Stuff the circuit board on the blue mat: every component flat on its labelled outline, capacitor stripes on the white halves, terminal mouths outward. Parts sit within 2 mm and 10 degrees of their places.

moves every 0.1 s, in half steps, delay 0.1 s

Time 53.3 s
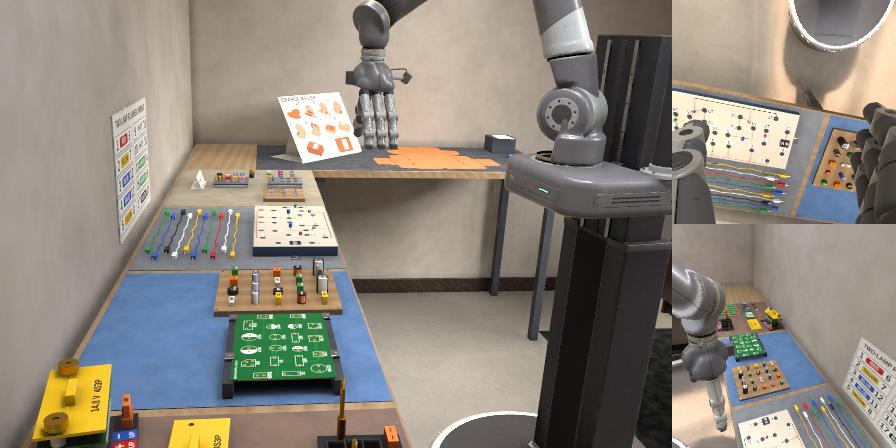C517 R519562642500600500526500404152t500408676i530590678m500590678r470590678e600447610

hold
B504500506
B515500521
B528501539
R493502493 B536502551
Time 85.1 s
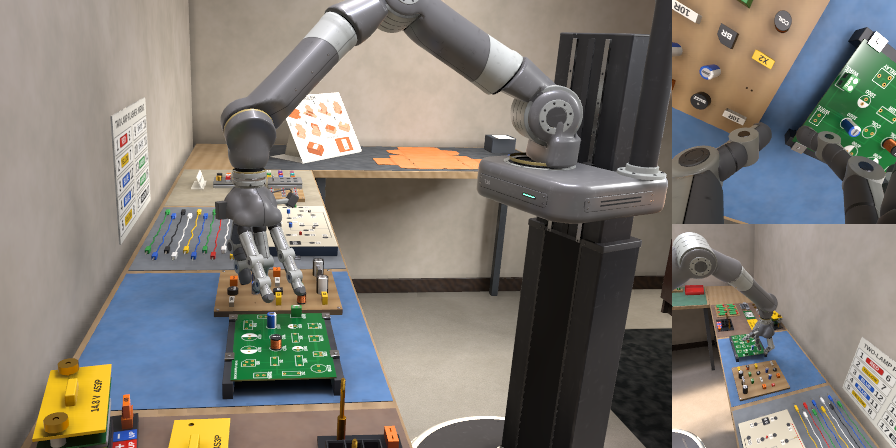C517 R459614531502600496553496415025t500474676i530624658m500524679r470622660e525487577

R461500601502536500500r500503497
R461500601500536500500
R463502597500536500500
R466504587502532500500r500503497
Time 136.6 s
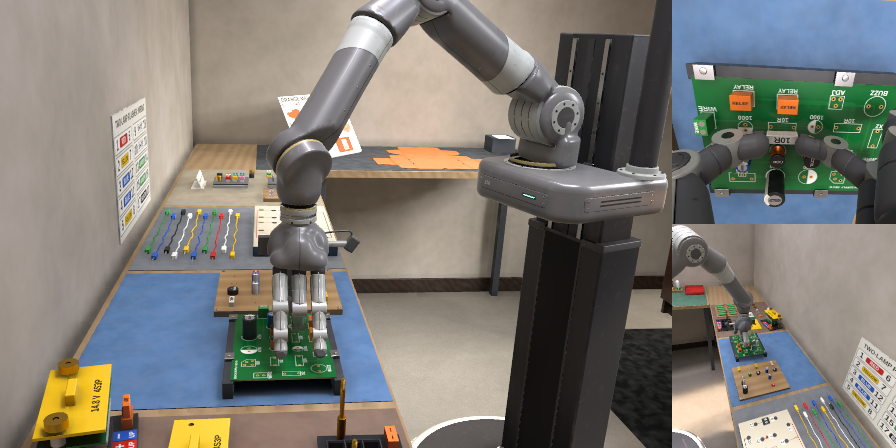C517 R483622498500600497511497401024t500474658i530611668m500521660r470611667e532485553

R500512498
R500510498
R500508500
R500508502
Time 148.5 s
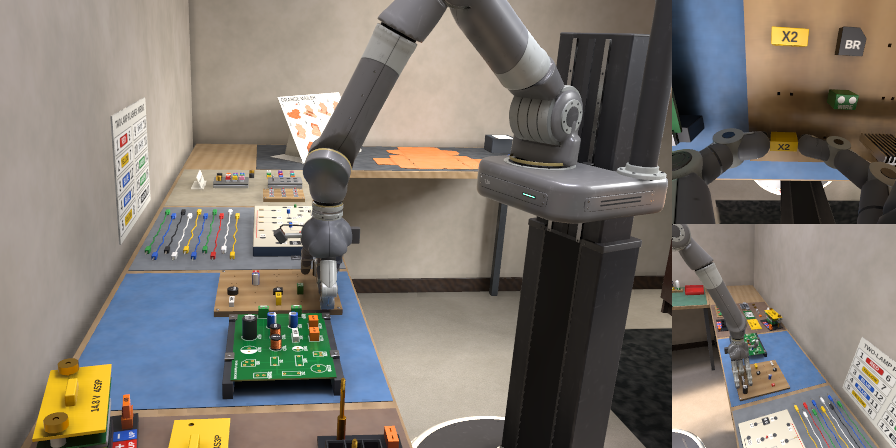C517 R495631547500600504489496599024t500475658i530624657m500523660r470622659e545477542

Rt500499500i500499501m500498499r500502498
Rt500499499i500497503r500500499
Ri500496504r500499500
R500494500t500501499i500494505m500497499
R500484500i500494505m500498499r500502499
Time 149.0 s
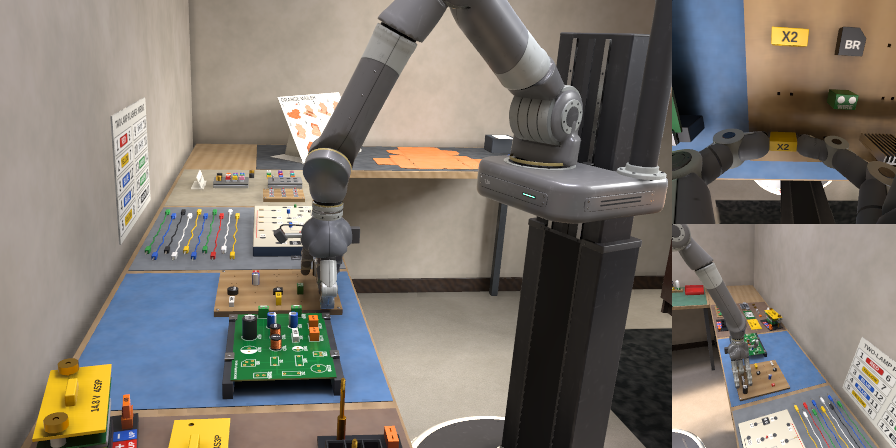C517 R495631547500600504489496599023t500474658i530622659m500521660r470618663e545477542

R500464500
R500446496500498500500
R498436482500490500500
R495440461502478500500i500499501r500499501
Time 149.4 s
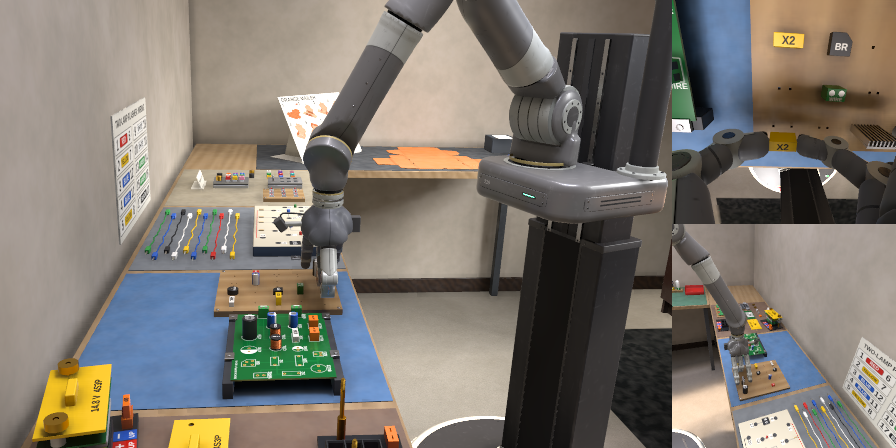C517 R495622546499600503487497599023t500475658i530617664m500521660r470619662e552470543

R490456431502460500500
R487476402500446498500
R484492388500436498500r500500499
R482498380500432500500i500501499
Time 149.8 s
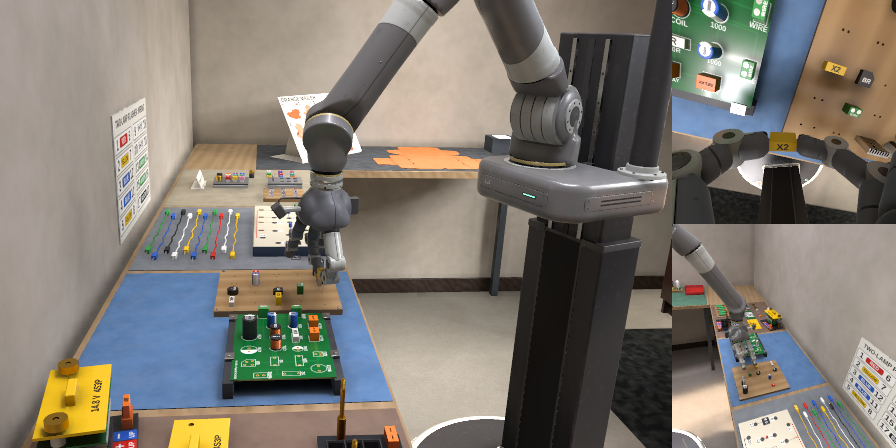C517 R493614532498600504460496592023t500475658i530616664m500521660r470619662e556469540

R483500378500432500500
R483500378500430500500
R482502380498430500500i500499501
R482502382498432500500
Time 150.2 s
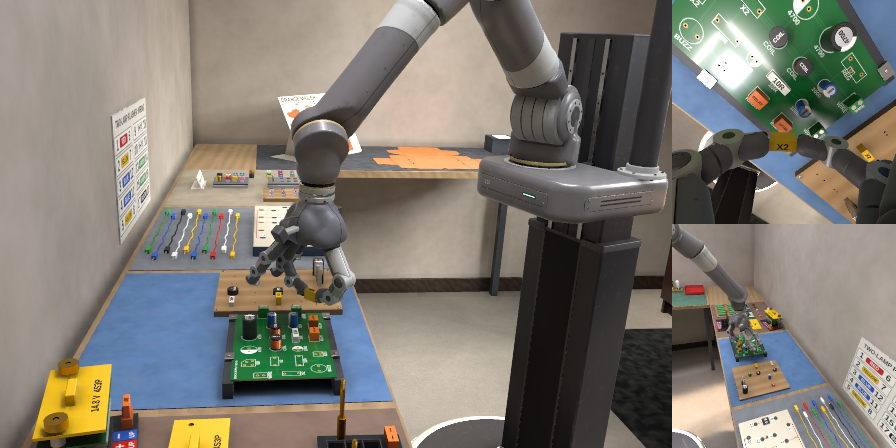C517 R489614505497600503418496558023t500475658i530617664m500521660r470614666e555475533

R482504384498434500500
R484512386498436500500i500501499r500505496
R486526406498446502500
R490536431498460502500
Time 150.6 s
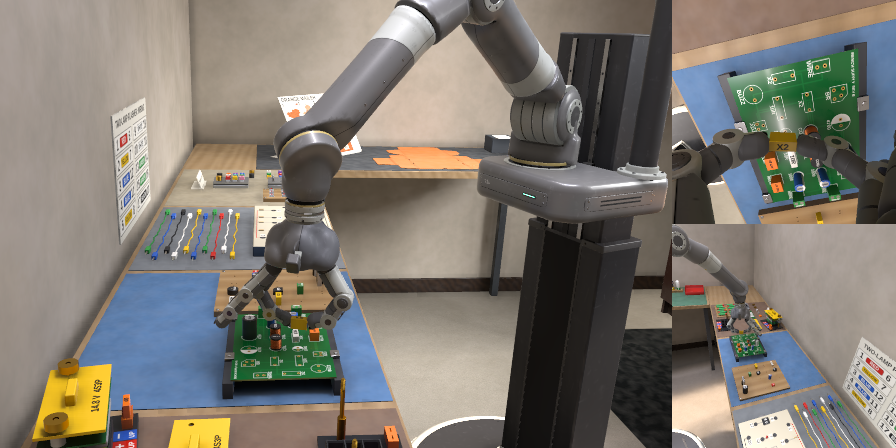C517 R485615478497600501400497509023t500475658i530616665m500521660r470614666e550486526

R493532461498478500500i500499500
R497520486498492500500
R498508498
R500502502
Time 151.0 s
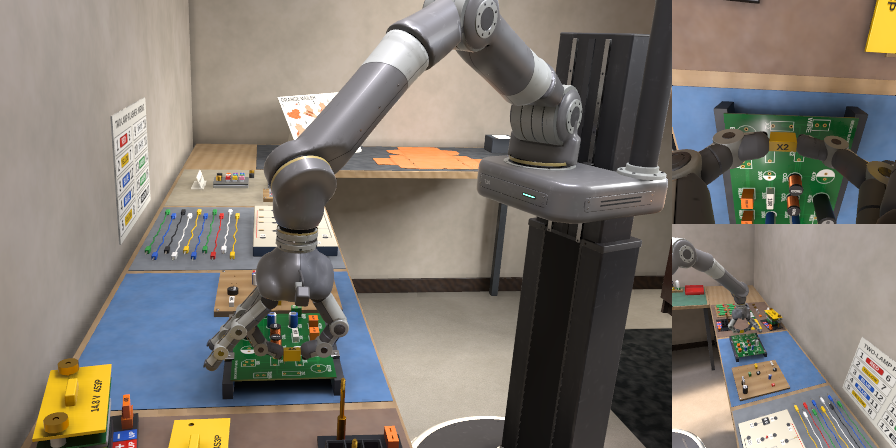C517 R483621468497600500401497488023t500475658i530615664m500521660r470616665e546495522

hold
hold
hold
hold
R500504500
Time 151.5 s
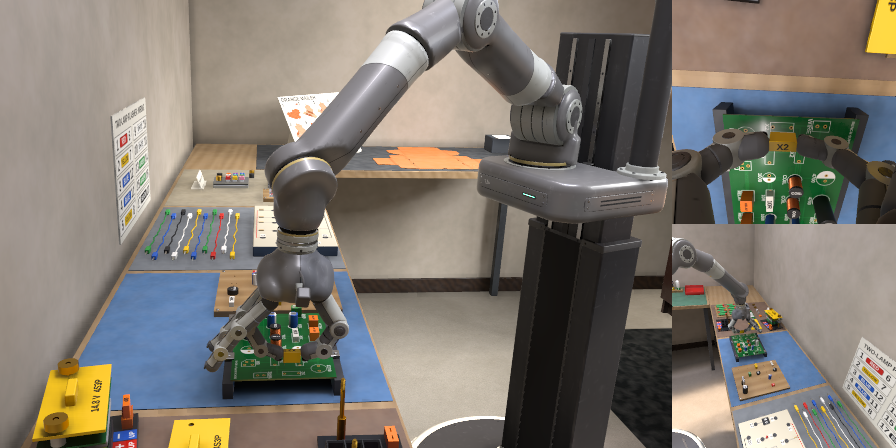C517 R483622468496600500401496489023t500475658i530615664m500521660r470616665e546495522

R500510500
R502512500
R502512500
R500510500
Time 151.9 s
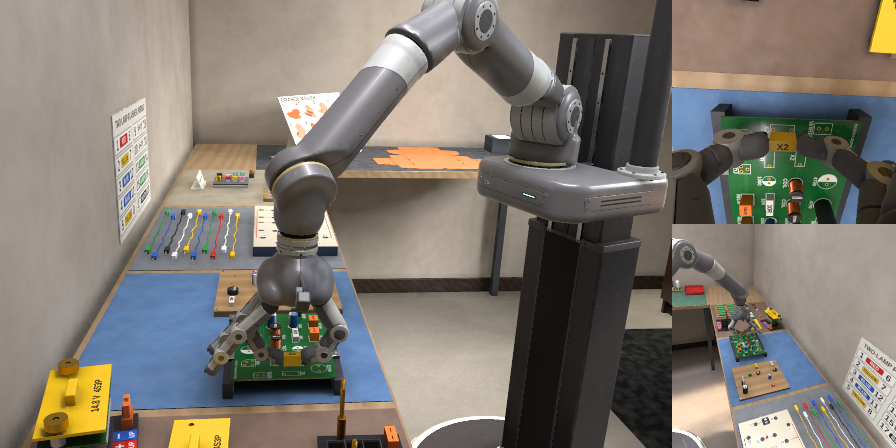C517 R483623468496600500401496489023t500475658i530615664m500521660r470616665e546496521

R500508500
R500508502
R500506502
R500504500
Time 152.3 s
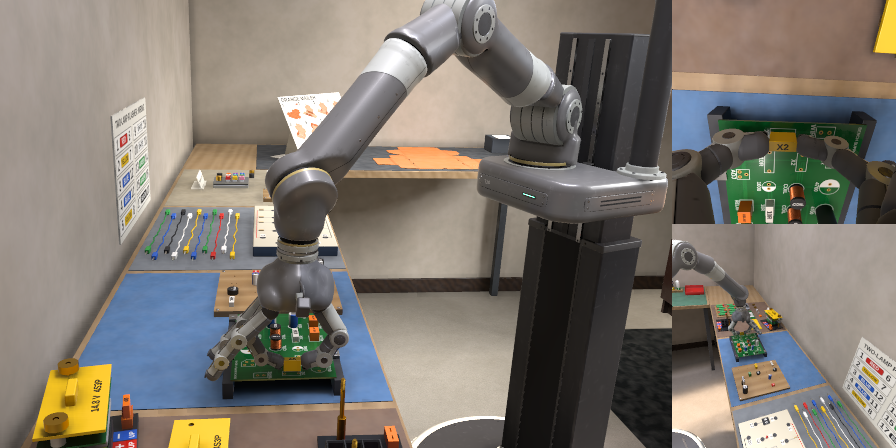C517 R483626468496600500401496489023t500475658i530615664m500521660r470616665e545497521

hold
hold
hold
R500502500
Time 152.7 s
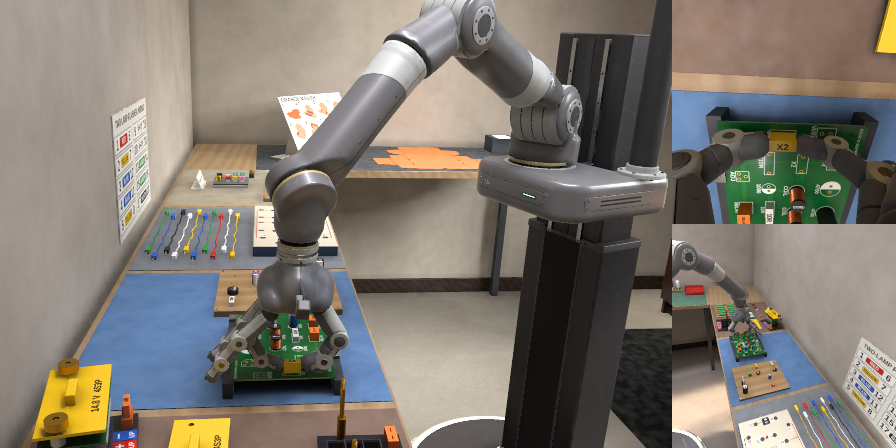C517 R483626468496600500401496489023t500475658i530615664m500521660r470616665e545498521

R500506500m500499500r500503498
Rt500501500r500501499
Rt500499500m500501500r500499500
Rt500497500m500502500r500499501
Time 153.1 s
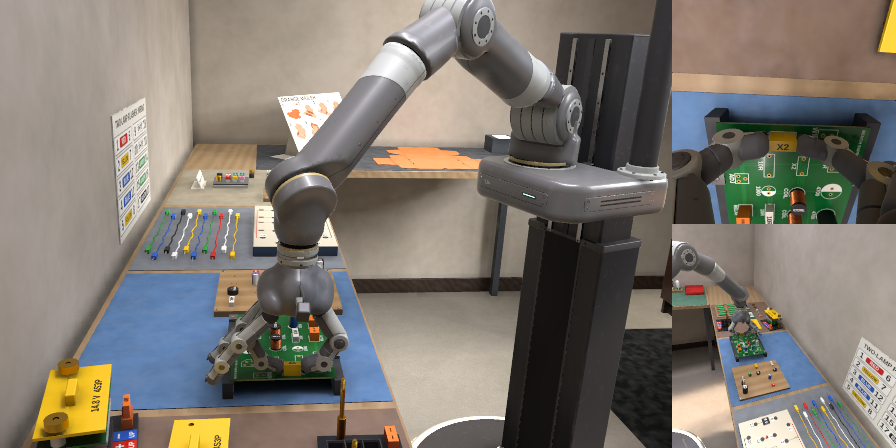C517 R483627468496600500401496489023t500475658i530615664m500521660r470617664e545498521

Rm500503500
Rt500497500
Rt500499500i500504497m500502500r500503498
Ri500506495m500502500r500506495
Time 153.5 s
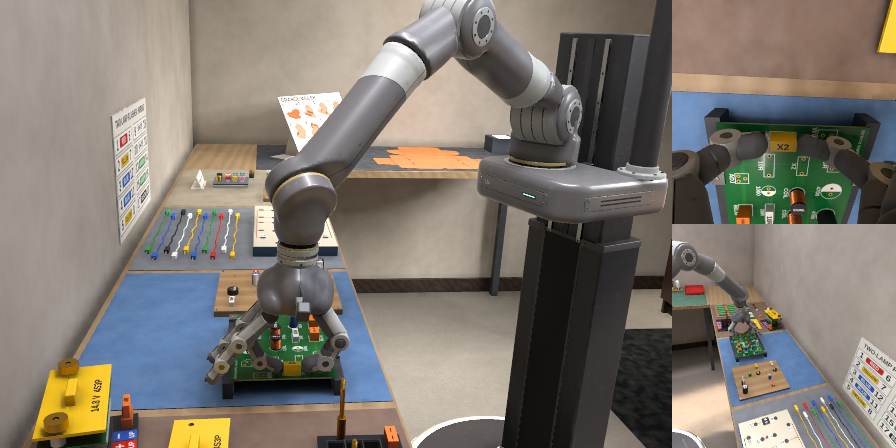C517 R483627468496600500401496489028t500472658i530615664m500524660r470616664e545498521

Ri500507495r500506495
R500492502i500506496
R500480502t500501500r500504496
R500466504i500501499
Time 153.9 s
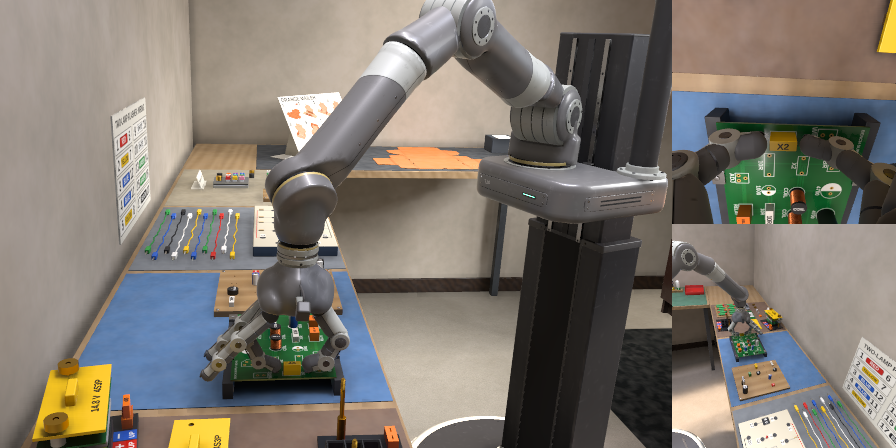C517 R483626468496600500401496489030t500472658i530623658m500526660r470622660e545498521

R499458510t500505500m500495499
R491468529m500495500
R485486555m500495500
R481496579t500503500i500503497m500495500
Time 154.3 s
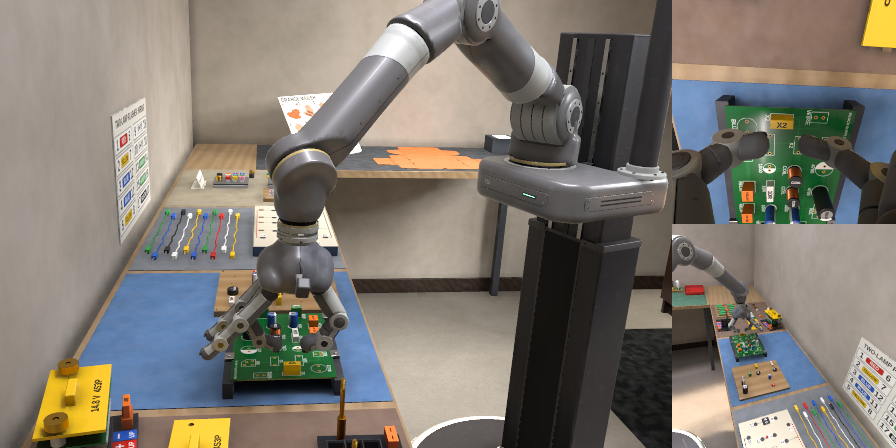C517 R482619471496600499401496489024t500475658i530622660m500523660r470620661e546492524

R478498594t500503500m500496500
R475500602t500503500
R473500604t500504500
R473500604t500500499i500502498m500498499r500503497
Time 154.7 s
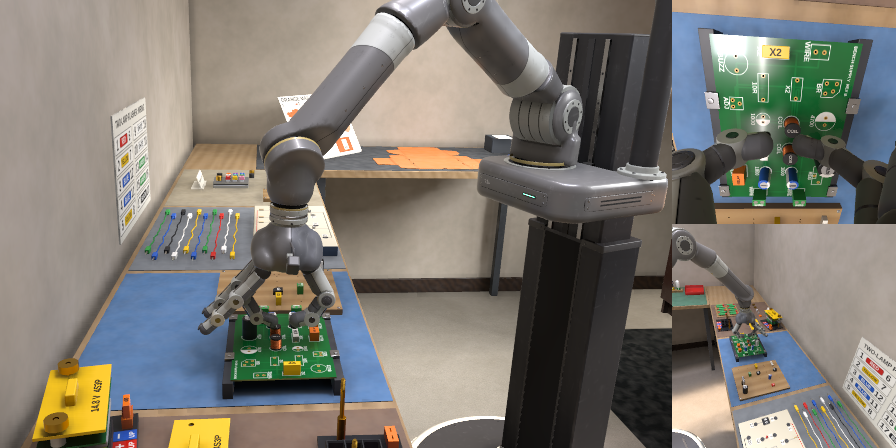C517 R478618491496600499401496489016t500478658i530621660m500518660r470620661e543485534

R475500604t500502500i500504496m500499500r500505496
R475500604t500500499i500503497m500498499r500504497
R475500604t500501500i500505496m500501500r500505495
R475500604m500501500
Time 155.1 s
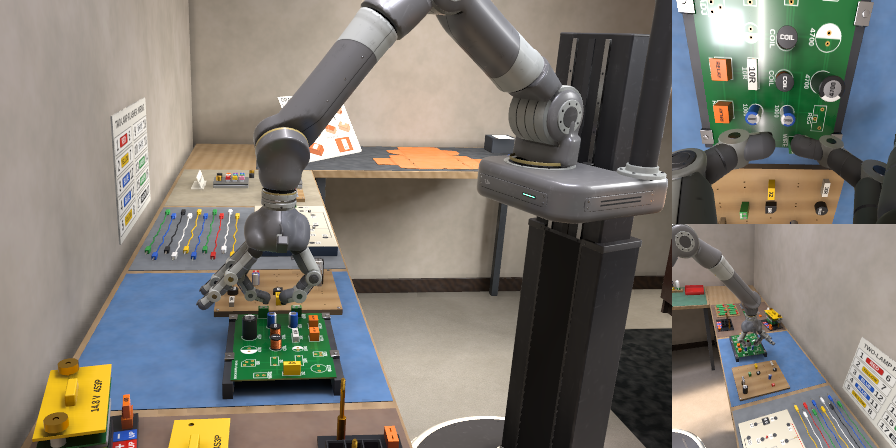C517 R472618515496600499401496489013t500480658i530620661m500517660r470621660e539481546

R473498602r500502498
R475500602
R475500604
R475500604
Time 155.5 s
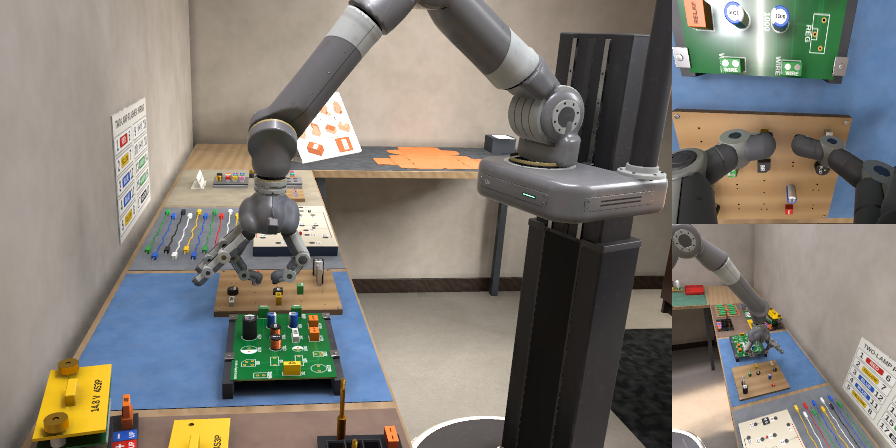C517 R466618538496600499401496489014t500480658i530625657m500517660r470625657e535479558

R475500604
R475500604
R473502602502500498500
R476516592
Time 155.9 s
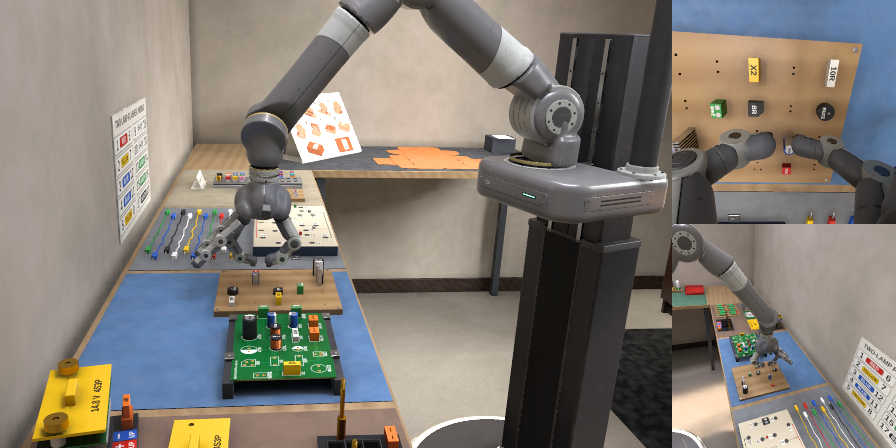C517 R461618561496600499401496489014t500480658i530625657m500517660r470625657e532479571

R481532579
R487546553
R494552528
R497540510
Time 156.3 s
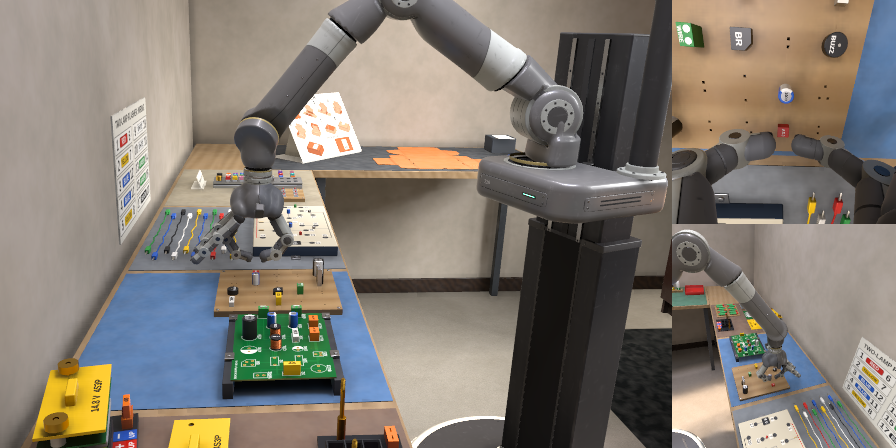C517 R456625579498600500401498488014t500480658i530625657m500517660r470625657e526484579

R498522502
hold
hold
hold
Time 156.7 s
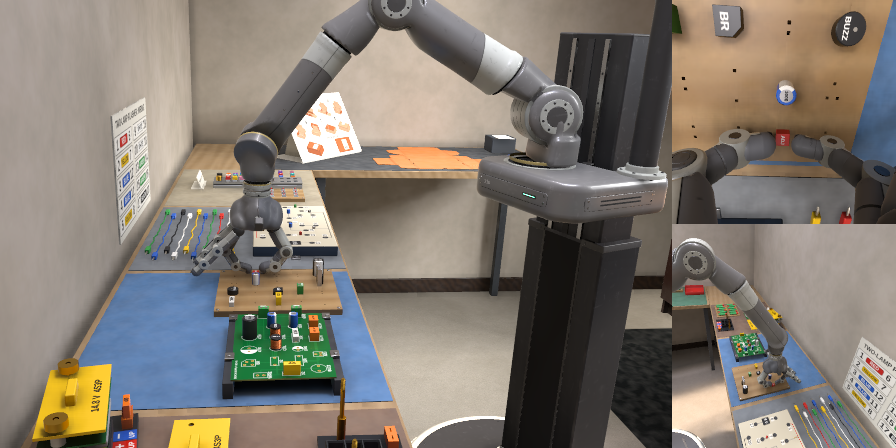C517 R456631580497600500401497488014t500480658i530625657m500517660r470625657e524488580

hold
Rt500504500m500496500
Rt500505500
Rm500495500
Rt500504500m500495500
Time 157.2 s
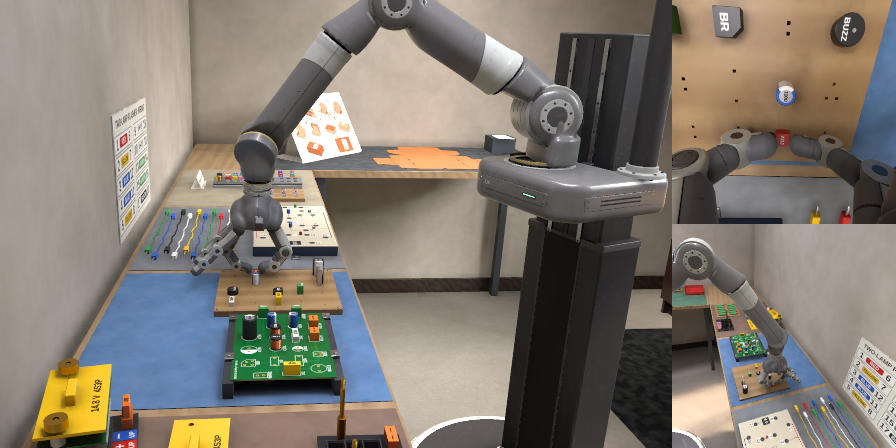C517 R456631580497600500401497488009t500482658i530625657m500515660r470625657e524488580

Rt500499500m500499500
Rt500501499i500497502m500498498r500497503
Ri500495504m500498498r500493506
R502494500t500502499i500493506m500497499r500493506
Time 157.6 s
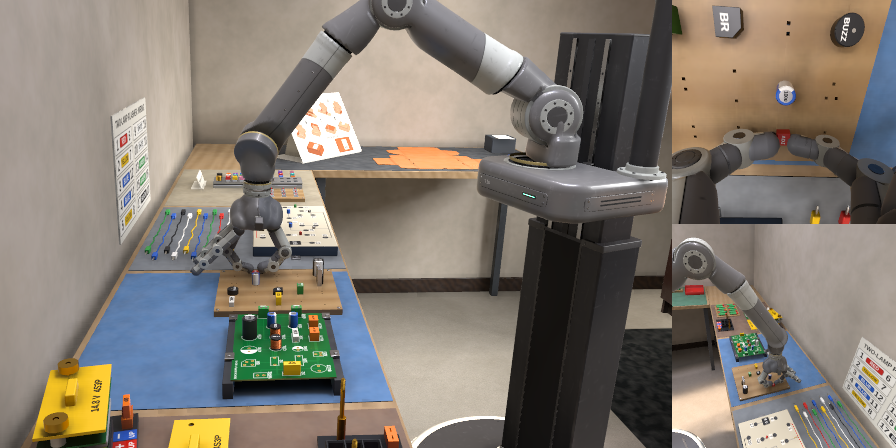C517 R456631580497600500401497488006t500483658i530624658m500513660r470624657e524488580

R502482500i500493506
R500460500i500492506r500495504
R502440496i500495504
R508428481
